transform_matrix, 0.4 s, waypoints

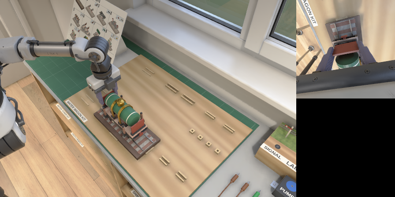R 602 54 130, 0 2 -100, 99 -16 -1, 55. Base. Camera 236 -476 817, 49 44 -75, 62 -78 -5
matrix: 0.163 0.987 -0.005 0.602 0.987 -0.162 0.019 0.054 0.018 -0.008 -1.000 0.130; gripper: 0.055
base: 0.000 0.000 0.000

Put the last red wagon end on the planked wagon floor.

matrix: 0.163 0.987 -0.005 0.601 0.987 -0.163 0.018 0.053 0.017 -0.008 -1.000 0.119; gripper: 0.051
